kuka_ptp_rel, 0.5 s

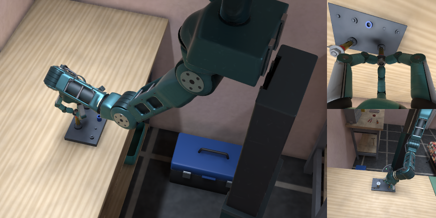R joints 5 30 65 -40 -94 -94, 536 -109 93, -1 0 -100, 8 100 0, 19, tips 0 -18 135, 16 9 135, -16 9 135. Torso joints 779. Base. Camera -150 828 1432, 24 -61 -75, -91 -42 5

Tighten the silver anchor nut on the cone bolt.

PTP_REL {A1 5.73, A2 -10.23, A3 16.94, A4 25.50, A5 25.45, A6 -59.09}
GRIP(18.3)
SET_thumb({thumb_x 0.0, thumb_y 1.9, thumb_z 1.3})
SET_index({index_x 0.6, index_y 0.5, index_z 1.3})
SET_middle({middle_x -0.5, middle_y 0.5, middle_z 1.3})
